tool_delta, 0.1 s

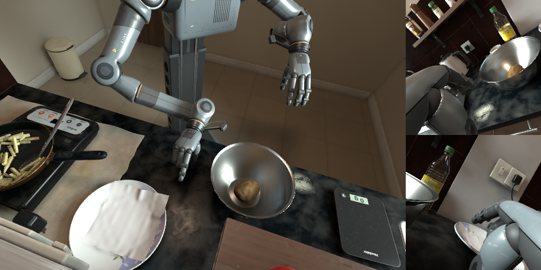R -10 641 363, -11 79 -61, -41 -59 -69, 71, tips 17 -13 122, 29 105 124, 6 44 75, -13 40 68. L 333 487 594, -1 97 -26, 2 26 97, 96, tips 17 13 122, 29 -106 123, 6 -107 125, -18 -107 121. Camera 1577, 6 78 63, 100 -7 0

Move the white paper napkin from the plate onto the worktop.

R500501501500500500494t500509502i500498501m500500500r500500500 L500500500t500500500m500500500r500500500
